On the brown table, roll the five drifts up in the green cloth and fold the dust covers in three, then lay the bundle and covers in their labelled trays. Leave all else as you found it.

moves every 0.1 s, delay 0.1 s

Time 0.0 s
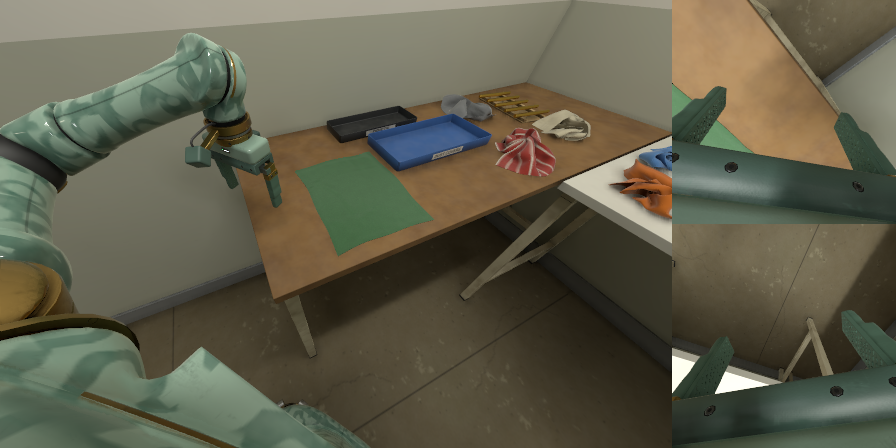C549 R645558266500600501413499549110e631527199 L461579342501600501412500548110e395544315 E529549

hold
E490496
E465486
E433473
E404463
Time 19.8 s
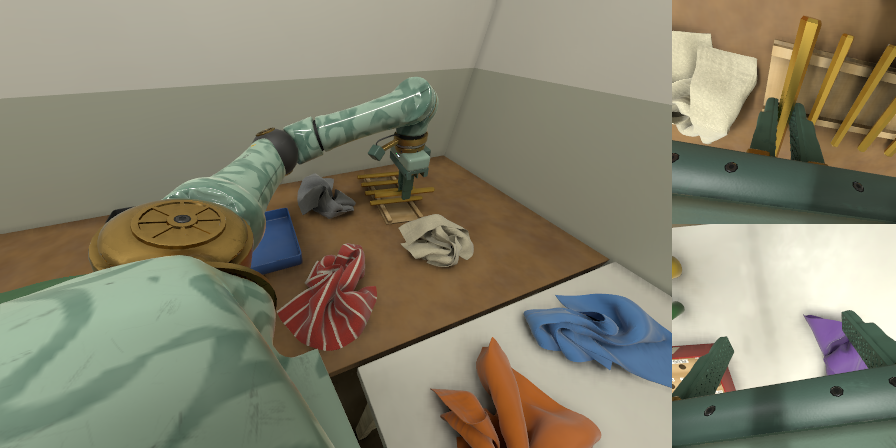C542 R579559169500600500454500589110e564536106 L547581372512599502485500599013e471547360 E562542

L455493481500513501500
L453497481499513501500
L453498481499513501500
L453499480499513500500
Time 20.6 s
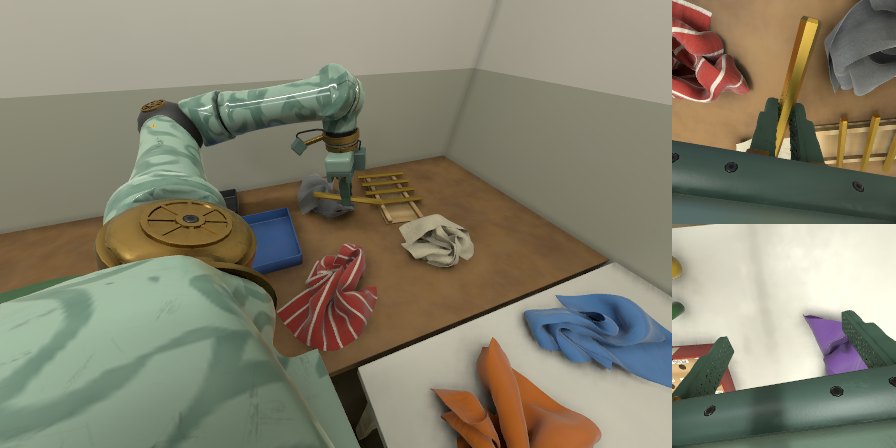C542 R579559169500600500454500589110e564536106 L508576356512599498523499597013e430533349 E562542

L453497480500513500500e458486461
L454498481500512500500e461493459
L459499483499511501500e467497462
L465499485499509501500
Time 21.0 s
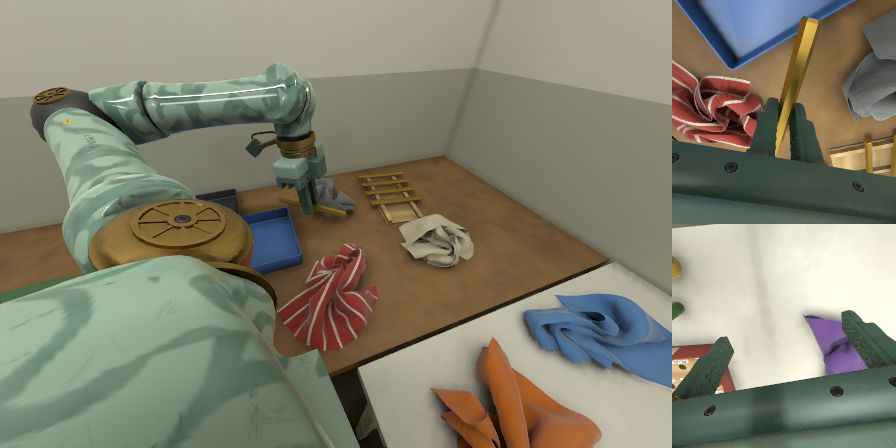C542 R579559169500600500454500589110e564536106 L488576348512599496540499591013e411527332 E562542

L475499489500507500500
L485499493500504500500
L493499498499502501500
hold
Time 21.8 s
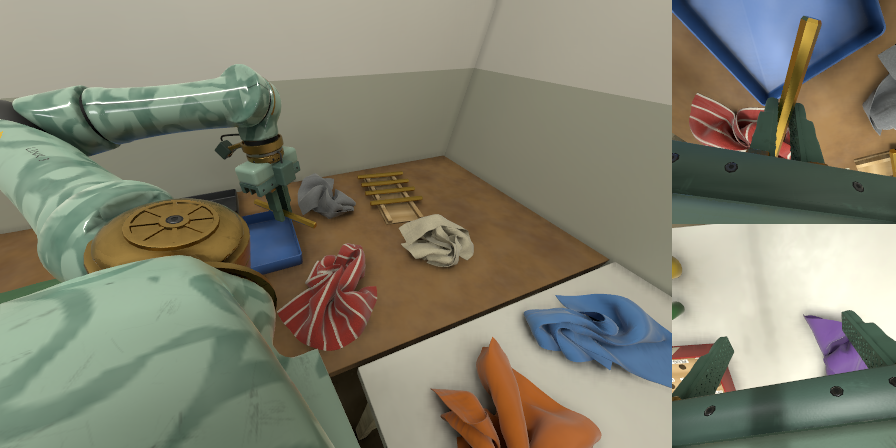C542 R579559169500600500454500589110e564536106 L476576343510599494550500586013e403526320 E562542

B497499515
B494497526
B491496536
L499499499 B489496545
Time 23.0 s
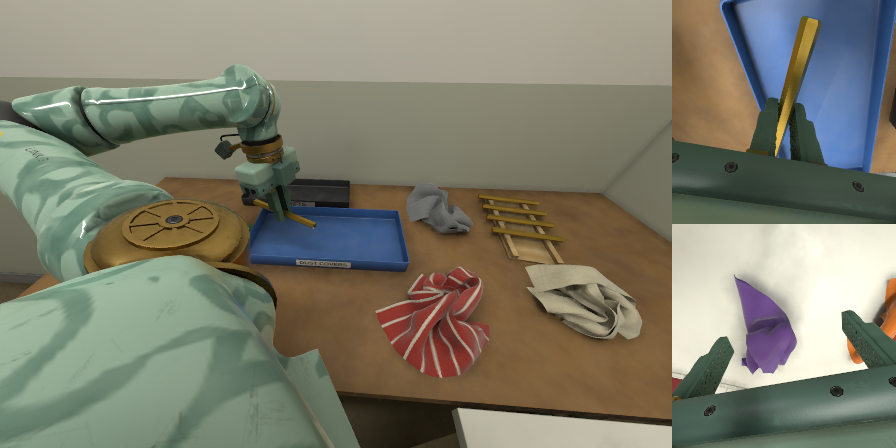C542 R579559169500600500454500589110e564536106 L476576343510599494550500586013e403526320 E562542

B482492574
B483493570
B485494565
B486494559
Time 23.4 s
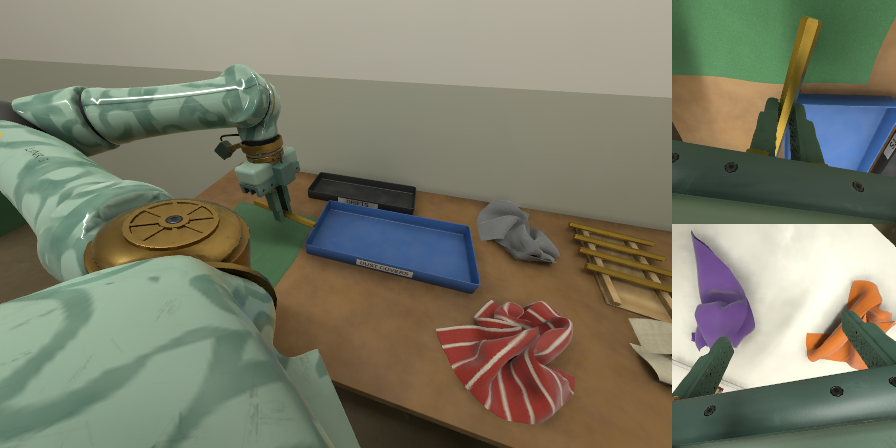C542 R579559169500600500454500589110e564536106 L476576343510599494550500586013e403526320 E562542

B488495550
B490496541
B492497532
B494498523
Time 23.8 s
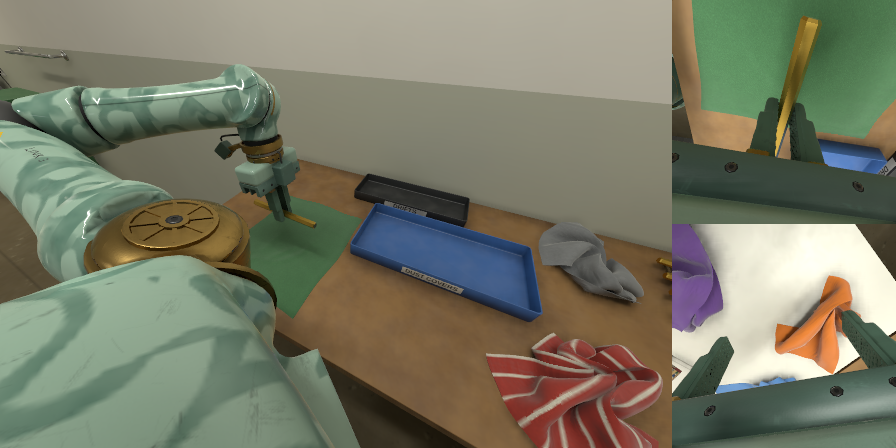C542 R579559169500600500454500589110e564536106 L476576343510599494550500586013e403526320 E562542

B497499512
hold
hold
hold
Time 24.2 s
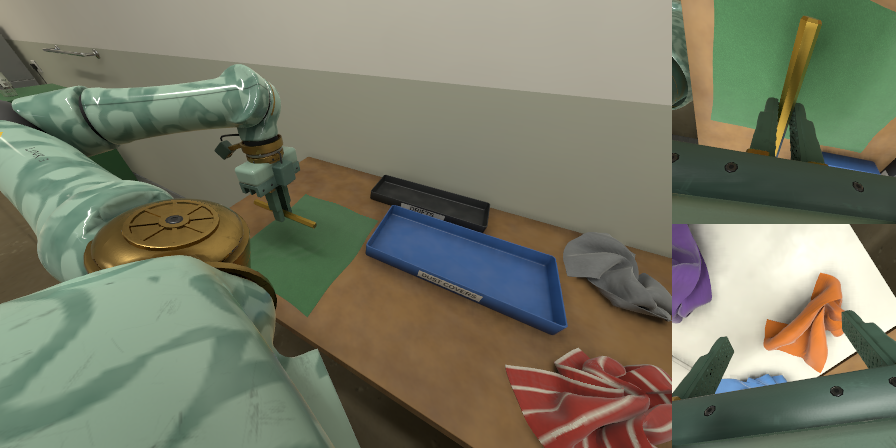C542 R579559169500600500454500589110e564536106 L476576343510599494550500586013e403526320 E562542

hold
L501504500
L502510500
L504520501500501500500
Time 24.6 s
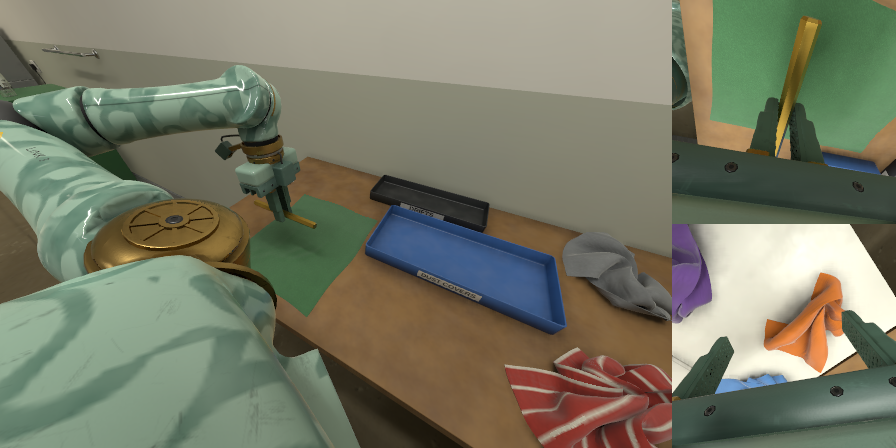C542 R579559169500600500454500589110e564536106 L476577343510599494550500586013e403526321 E562542

L506528502
L507533502e504514510
L506533502500501499500
L503527501
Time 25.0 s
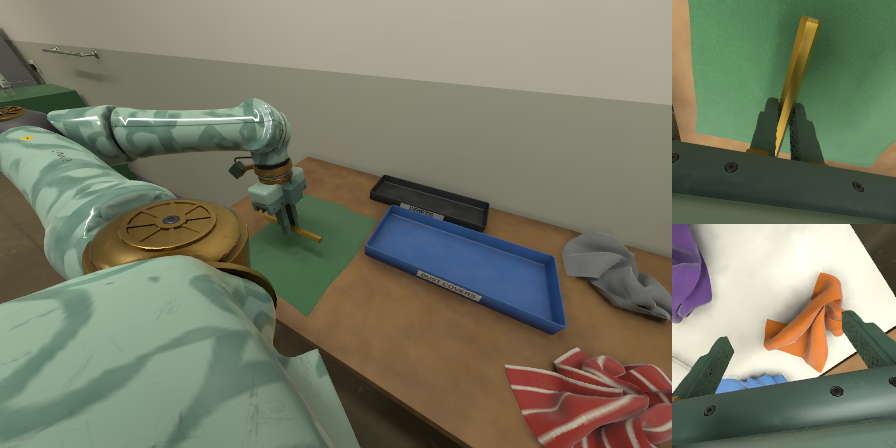C542 R579559169500600500454500589110e564536106 L479589344510599494551500586013e405531324 E562542

L501519500
L500512499
L499506500
L499502500
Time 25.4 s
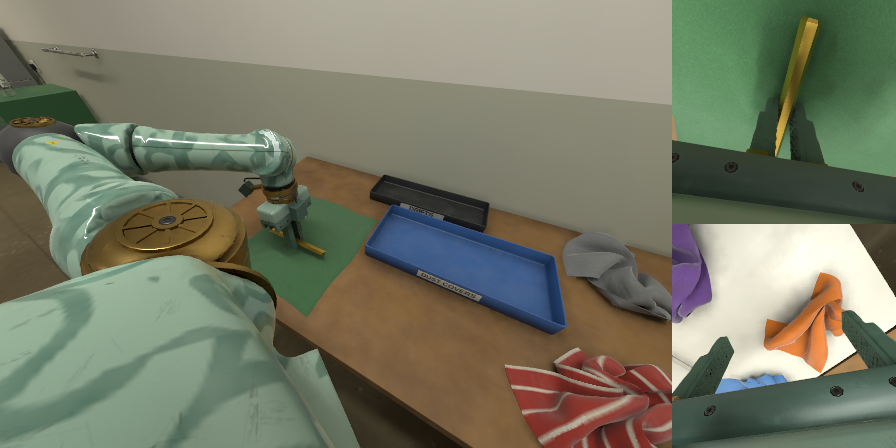C542 R579559169500600500454500589110e564536106 L480598344511599494552500585013e405533326 E562542

hold
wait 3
L500500500
L500502500
L500503500
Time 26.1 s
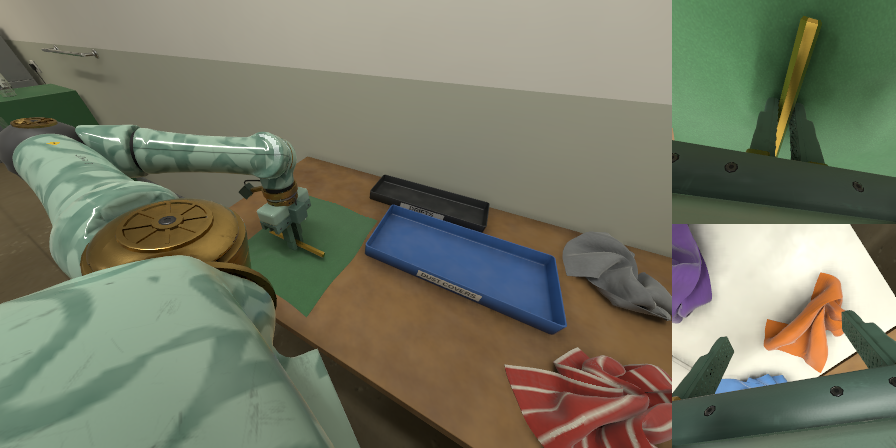C542 R579559169500600500454500589110e564536106 L480599345511599494552500585013e405533326 E562542

L500503499
L500503499500499500500
L500503500
L500503500
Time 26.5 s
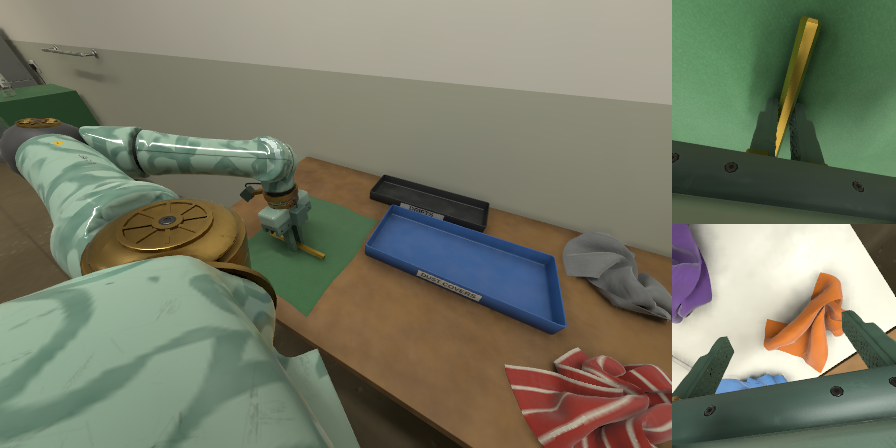C542 R579559169500600500454500589110e564536106 L480601344511599494551500586013e406534326 E562542

L500499500
hold
hold
hold
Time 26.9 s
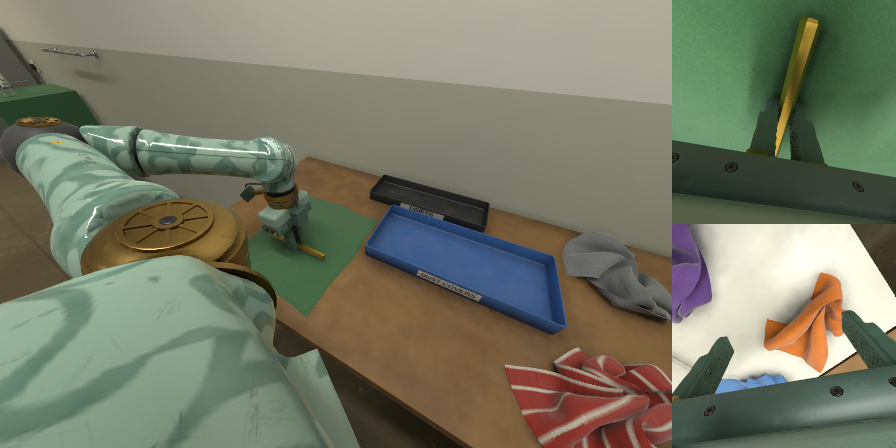C542 R579559169500600500454500589110e564536106 L480601344511599494551500586013e406533326 E562542

hold
hold
L499500500500500500510
L499500500500500500509
L500499500
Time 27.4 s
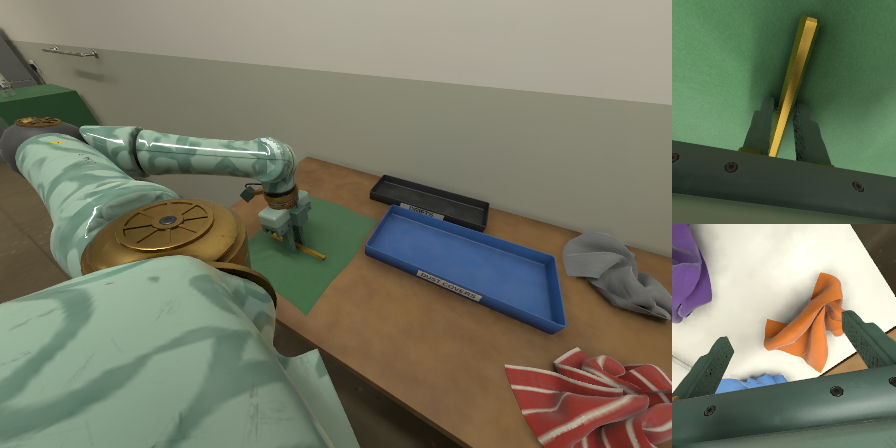C542 R579559169500600500454500589110e564536106 L480601345511599494551500586023e406533327 E562542

L500499500
hold
hold
L500500500500500500504
hold
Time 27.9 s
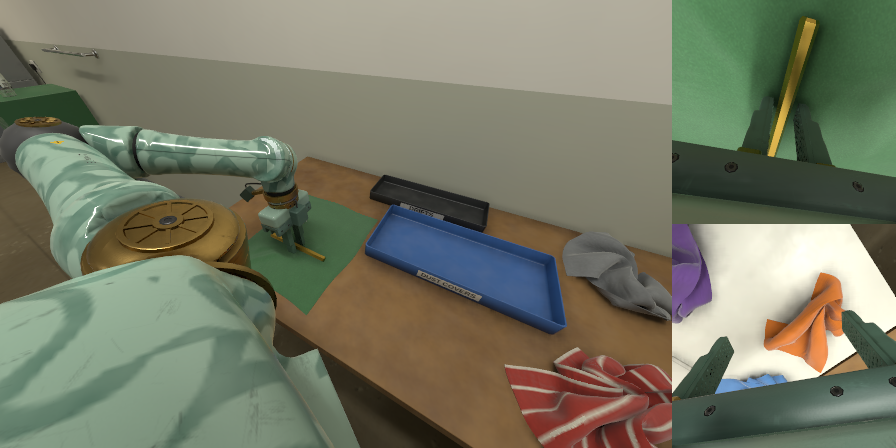C542 R579559169500600500454500589110e564536106 L480601345511599494551500586022e406533327 E562542

L500498500
L499493499
L499486499
L500475500
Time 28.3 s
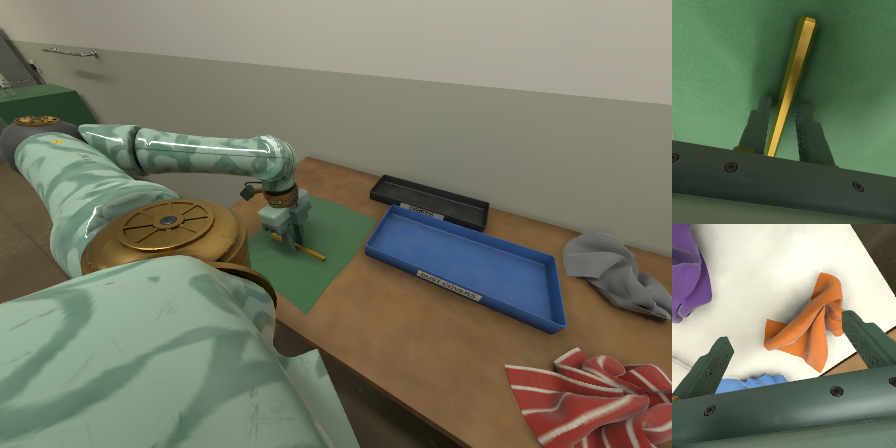C542 R579559169500600500454500589110e564536106 L480600344510599494551500586026e406533326 E562542

L502467501500500500503e502493500
L509464503500498501500e506493508
L518466506500494501500
L526476509500488501500
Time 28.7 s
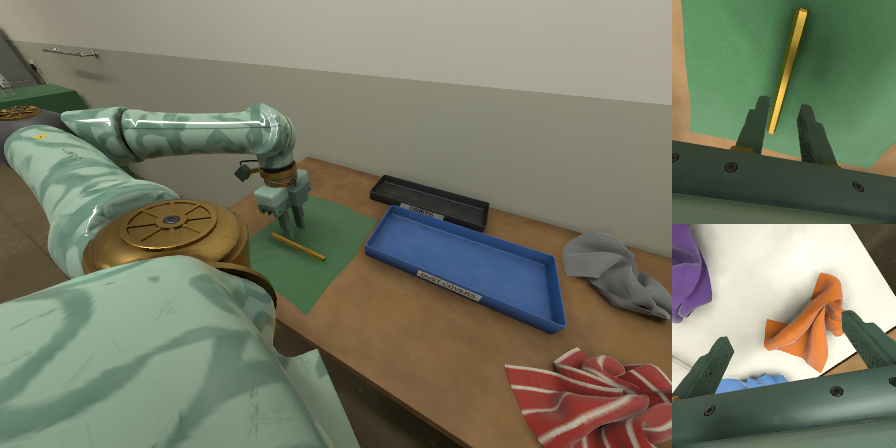C542 R579559169500600500454500589110e564536106 L482586345510599494550500587029e407530327 E562542

L532486511500484501500
L536491512500483501500
L538493512501482501503e537510534
L539494512501482501500e539518533
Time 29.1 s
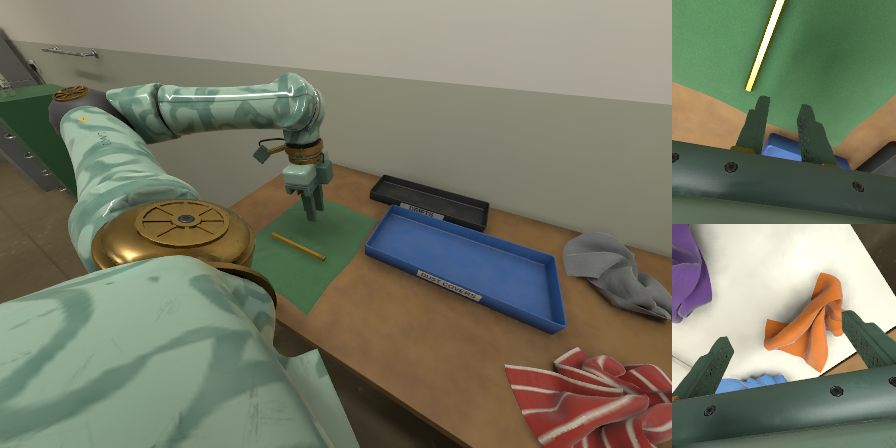C542 R579559169500600500454500589110e564536106 L495578349509599496530501595029e418527339 E562542

L539493513501483501500
L539493513501483501500
L537494512501483501500
L533494511501485501500
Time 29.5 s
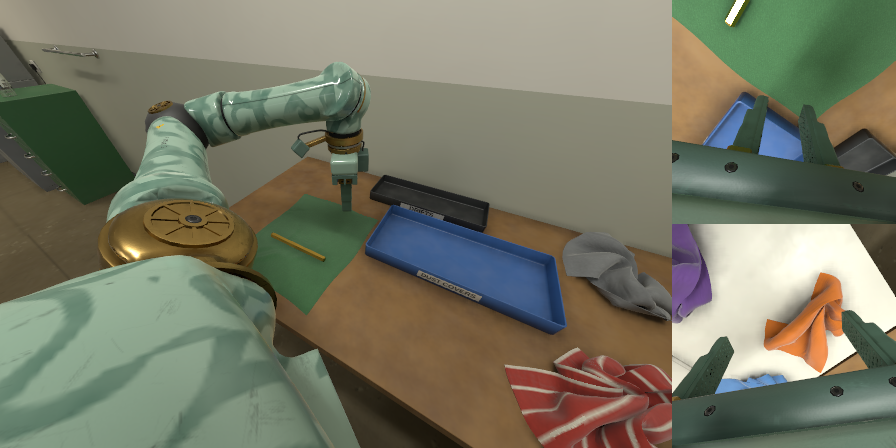C542 R579559169500600500454500589110e564536106 L513576355508600499503501600032e437536353 E562542

L527495508501487500500
L518497506501491500500
L509498503500495500500
L504498501
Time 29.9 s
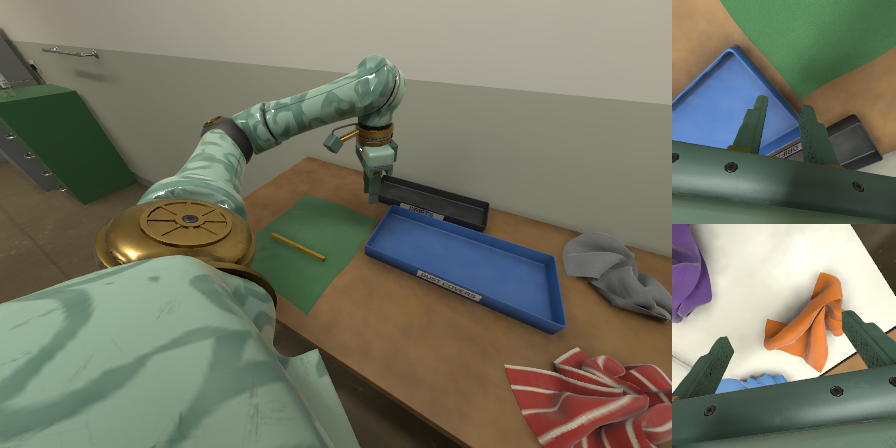C542 R579559169500600500454500589110e564536106 L525574359507600501484500599032e452543358 E562542

hold
hold
hold
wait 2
L498499500
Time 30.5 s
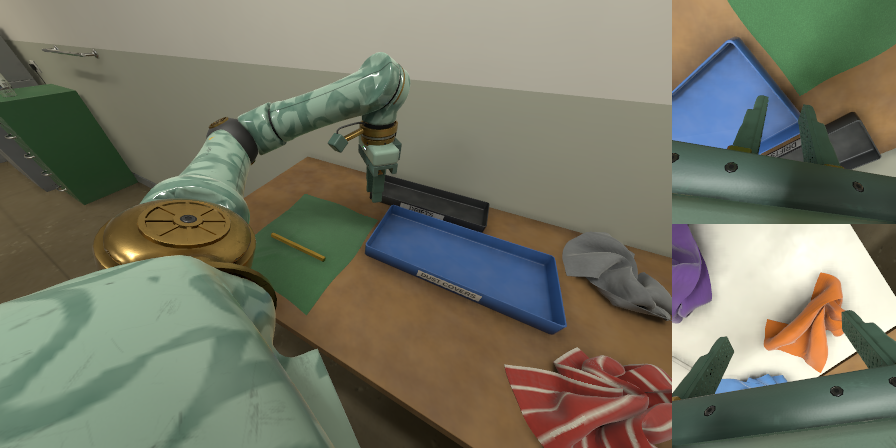C542 R579559169500600500454500589110e564536106 L526573359507600501483500598032e453543358 E562542

hold
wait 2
B500500499
B502501493
B504502483
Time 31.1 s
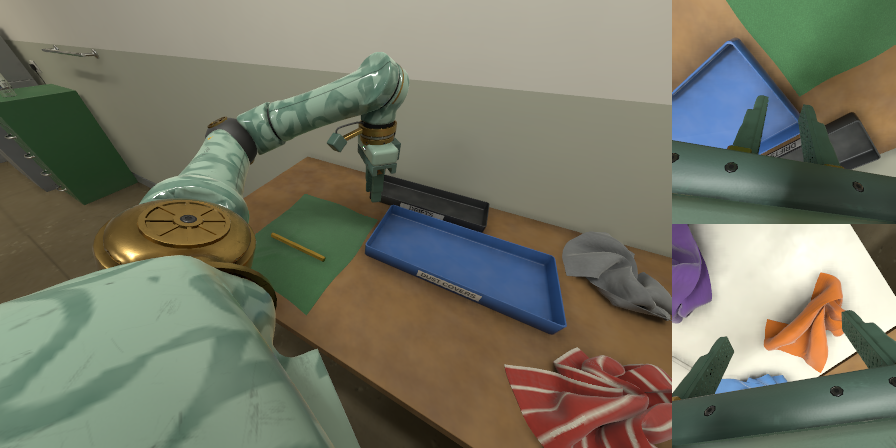C542 R579559169500600500454500589110e564536106 L525573359507600501483500598032e453543358 E562542

B507502472
B510503462
B512504453
B514504445
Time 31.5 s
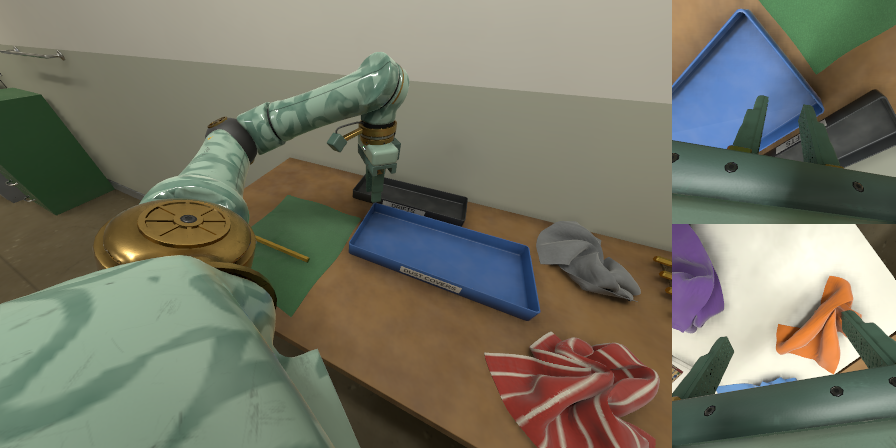C542 R579559169500600500454500589110e564536106 L525573359507600501483500598032e453543358 E562542

B516505439
B517505432
L500500500 B518505427
B519506424
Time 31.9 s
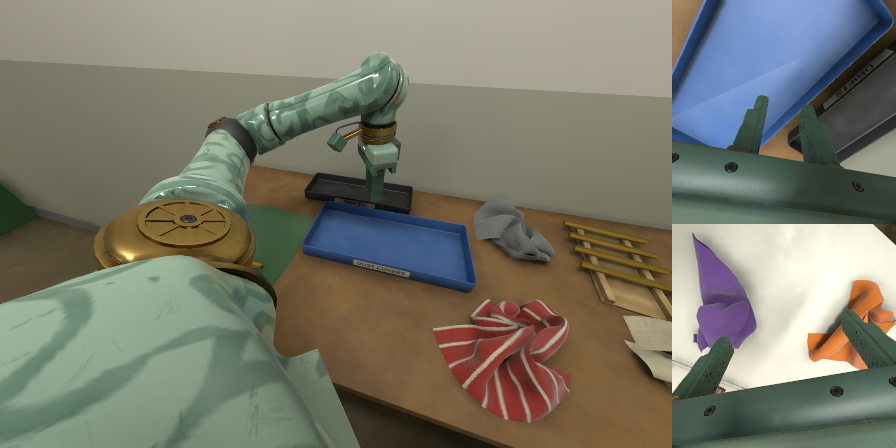C542 R579559169500600500454500589110e564536106 L525573359507600501483501598032e453543358 E562542

B520506423
B520506423
B519506424
B519505426
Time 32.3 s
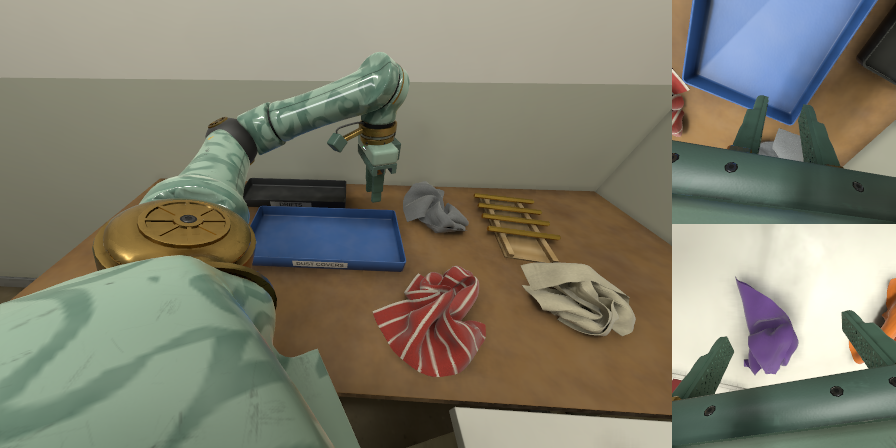C542 R579559169500600500454500589110e564536106 L525573359507600501483501598032e453543358 E562542

B518505431
B516505437
B514505443
B512504451
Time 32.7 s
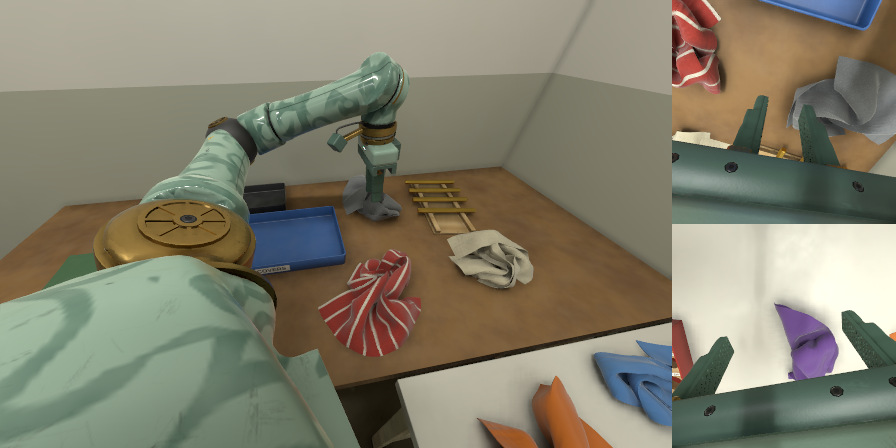C542 R579559169500600500454500589110e563536106 L525573359507600501483500598032e453543358 E562542

B510503460
B508502470
B505502480
B502501490
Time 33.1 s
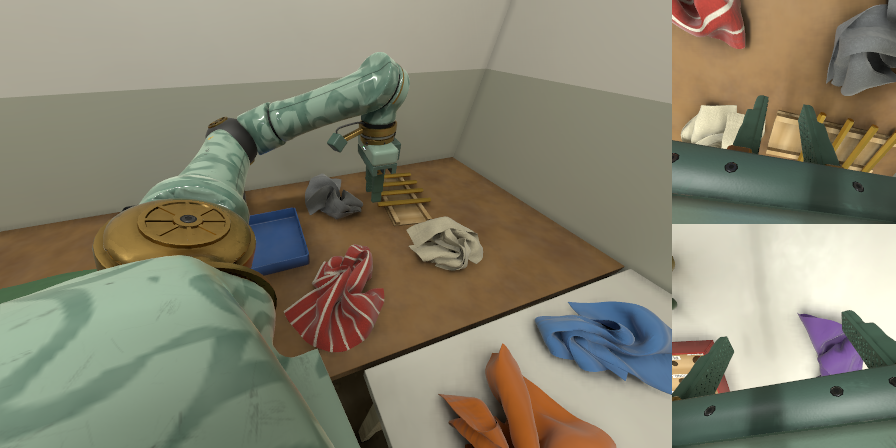C542 R579559169500600501454500589110e563536106 L525573359507600501483500598032e453543358 E562542

hold
hold
hold
L503501504
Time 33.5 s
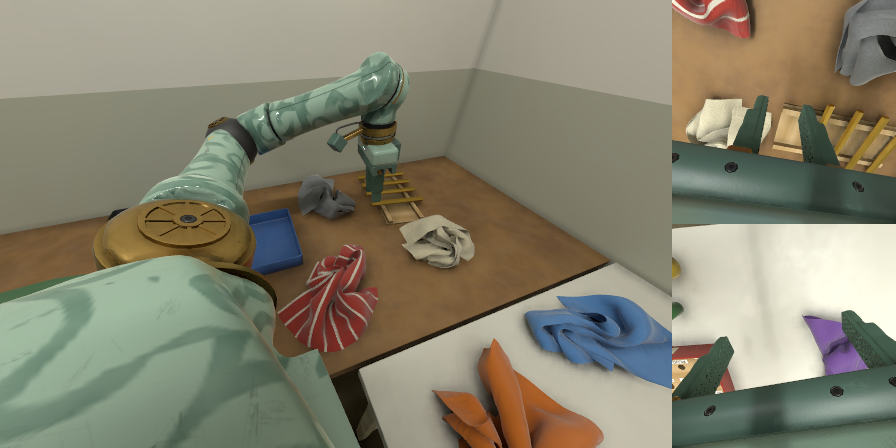C542 R579559169500600501454500589110e564536106 L525573359507600501483500598032e453543358 E562542

L507502508
L513504516
L520506523
L526509530
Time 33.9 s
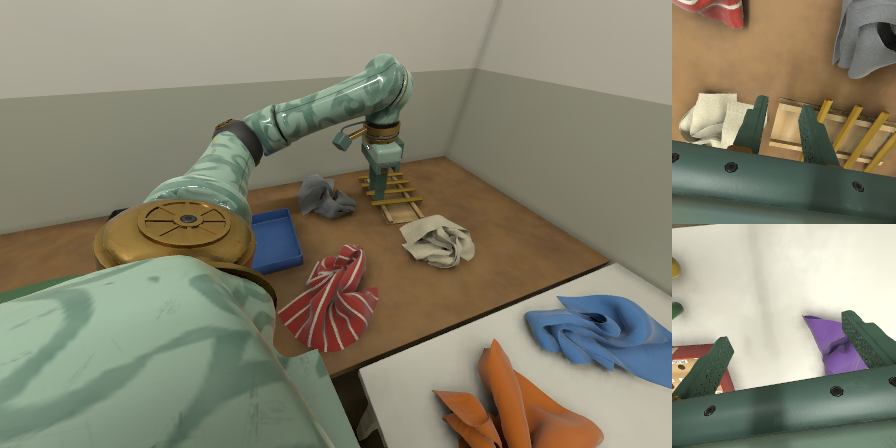C542 R579559169500600500454500589110e564536106 L529574363507600501483501598032e457544359 E562542

L529510534
L531511536
L530513534
L522519525
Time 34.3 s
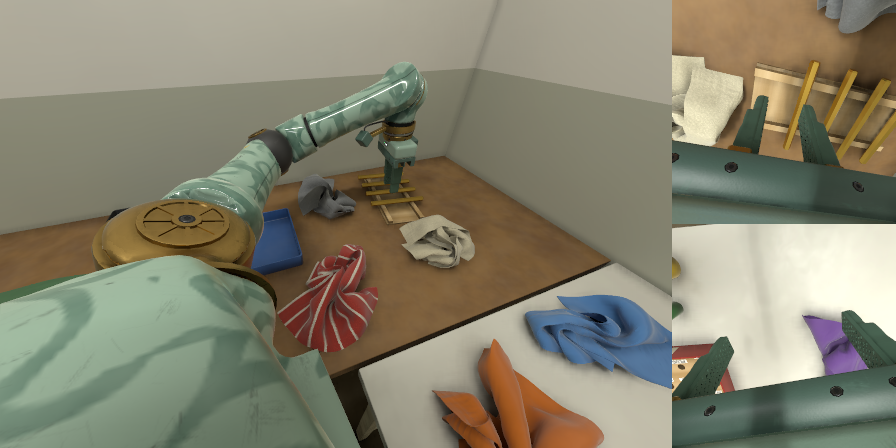C542 R579559169500600500454500589110e564536106 L541579377506600500483501598032e472549360 E562542

L514523515502500499500
L506520508
L502513503
L500506500
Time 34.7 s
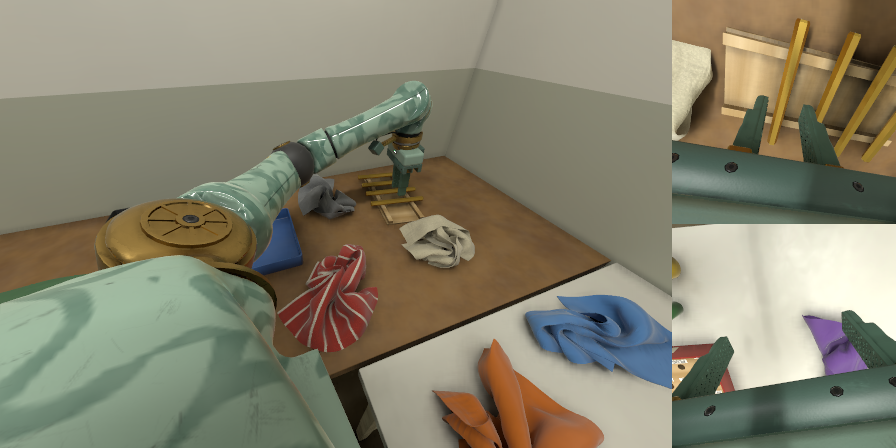C542 R579559169500600500454500589110e564536106 L548588385506600501483500599032e480555358 E562542

hold
hold
hold
hold
L500502500
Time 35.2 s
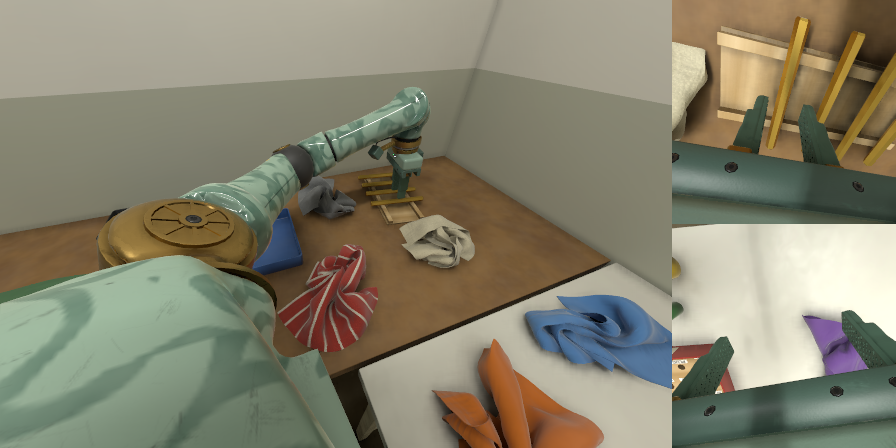C542 R579559169500600500454500589110e564536106 L548590385507600501483500598032e480556358 E562542

L501506500
L501512500
L502515501500499500496e502511497
L502514500
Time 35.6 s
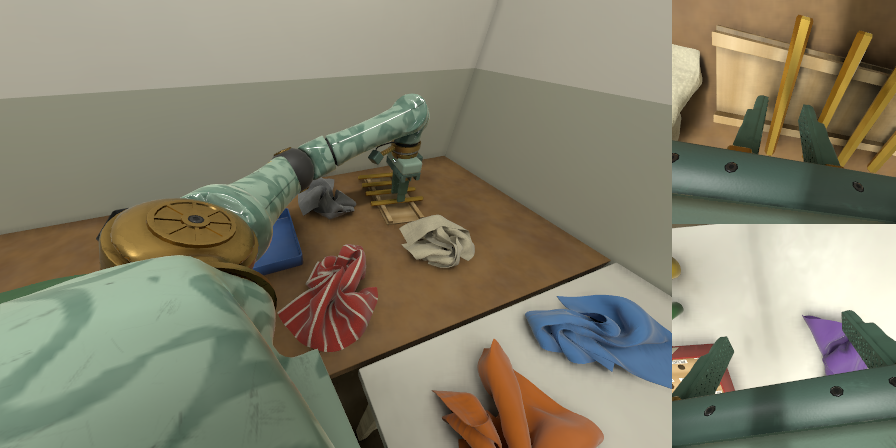C542 R579559169500600500454500589110e564536106 L549594385507600501482500598032e480557358 E562542

L501511500500500500496
L500506500
L500503500
L500501500
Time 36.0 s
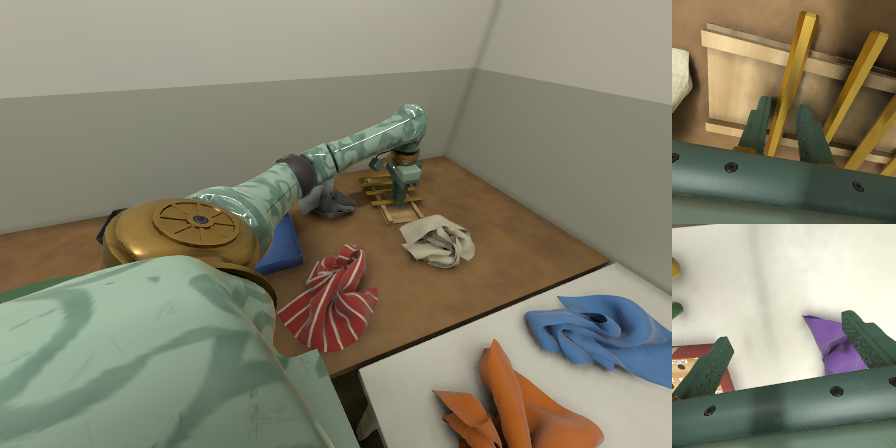C542 R579559169500600500454500589110e564536106 L550598385507600501482500598027e481560357 E562542

hold
L499499500500500500493
hold
L499500500500500500493
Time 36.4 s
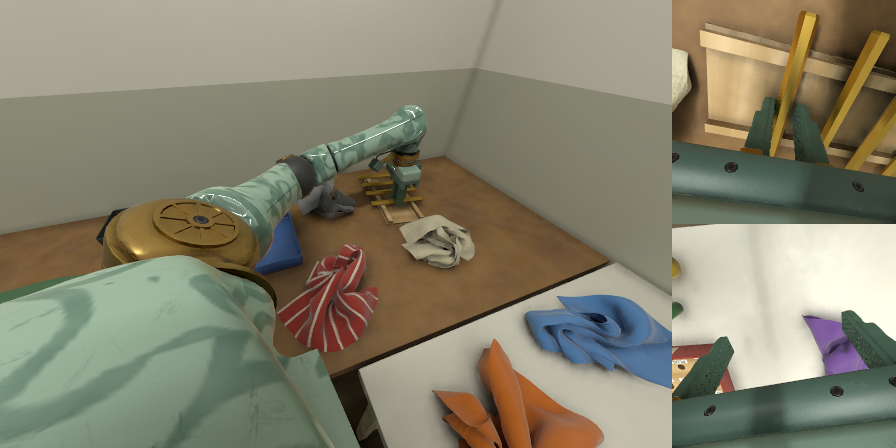C542 R579559169500600500454500589110e564536106 L549598385507600501482500598020e481560357 E562542

hold
L500499499500500500497
L500499499500500500494
hold
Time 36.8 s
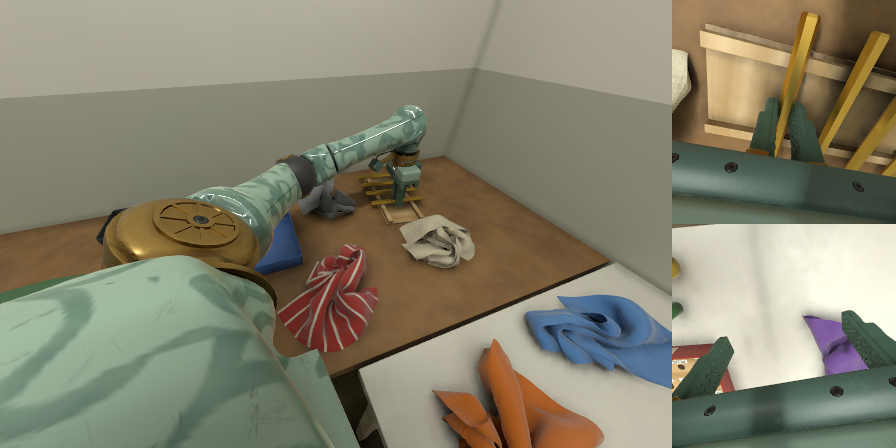C542 R579559169500600500454500589110e564536106 L549598385507600501482500598014e481560357 E562542

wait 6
L500499500
hold
hold
L500494500
L500488500
L499478499
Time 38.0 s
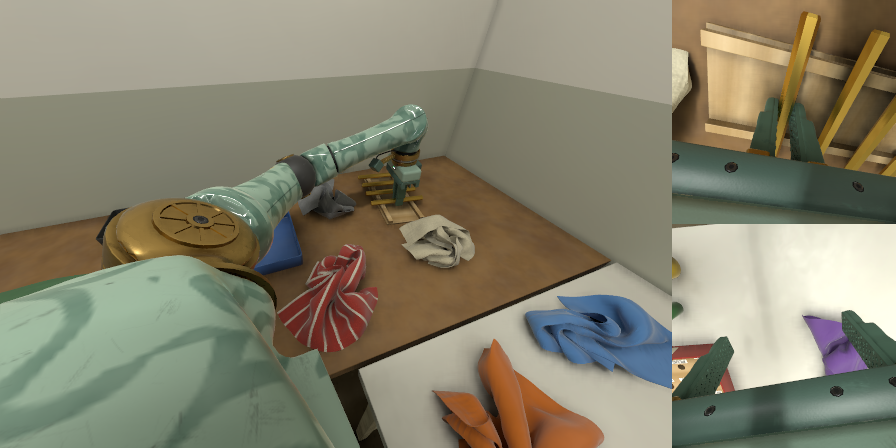C542 R579559169500600500454500589110e564536106 L550597385507600501482500598013e481560357 E562542

L498469498
L493461496
L486461491500502500500
L475471484500507500500
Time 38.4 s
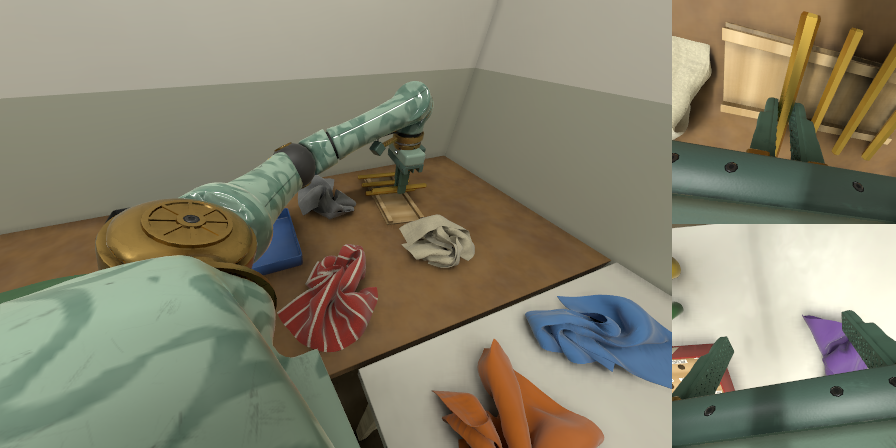C542 R579559169500600500454500589110e564536106 L548585384507600501482500598013e480553358 E562542

L465483477499511500500
L460493474499512500500
L459498473499512501500
L459499473499512501500
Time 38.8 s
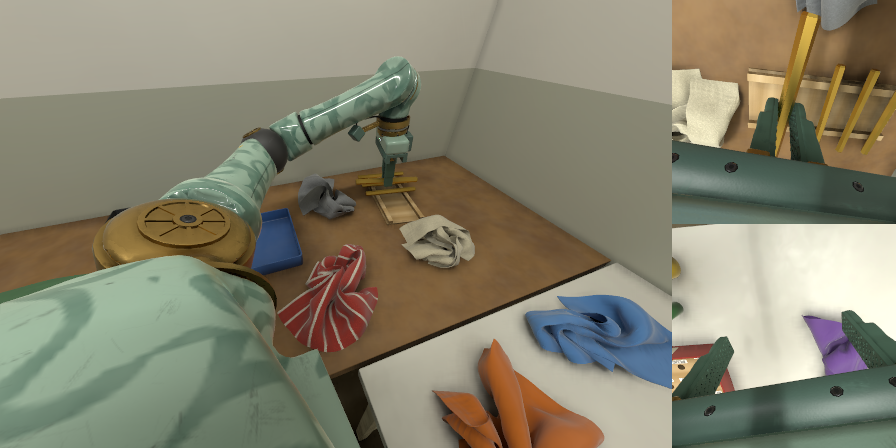C542 R579559169500600500454500589110e564536106 L535576376508600501496499600013e464548360 E562542

L459499473499511501500
L459499473499511500500
L459498473499512500500
L459498473499512501500
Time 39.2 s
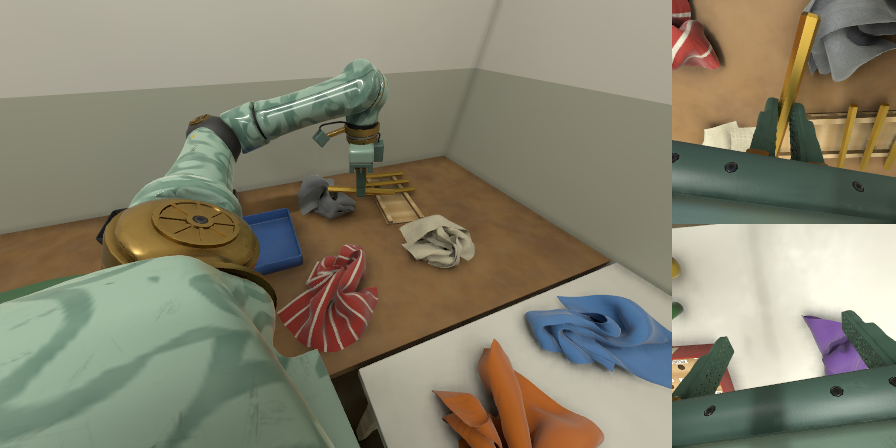C542 R579559169500600500454500589110e564536106 L517576364508600500513499599013e443540355 E562542

L459499473499511501500
L459499473499511500500
L459498473499511500500
L459498473499511500500
